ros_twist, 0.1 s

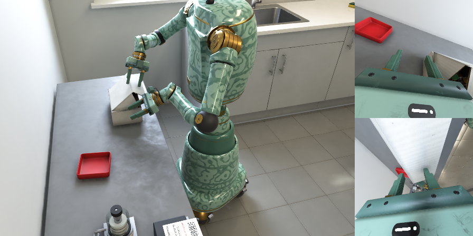R 426 -36 941, 31 56 -77, -91 -6 -41, 50. L 453 142 887, 92 2 -40, 7 -99 11, 60. Base. Camera 474 1347 1705, -16 -80 -58, -98 19 0

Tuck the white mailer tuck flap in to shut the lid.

right_twist: {linear: {x: -0.002, y: 0.004, z: -0.004}, angular: {x: 0.02, y: -0.06, z: 0.00}}
right_gripper: {position: 0.050}
left_twist: {linear: {x: 0.173, y: -0.016, z: -0.002}, angular: {x: -0.12, y: 0.67, z: -0.11}}
left_gripper: {position: 0.060}
cmd_vel: {linear: {x: 0.000, y: 0.000}, angular: {z: 0.00}}
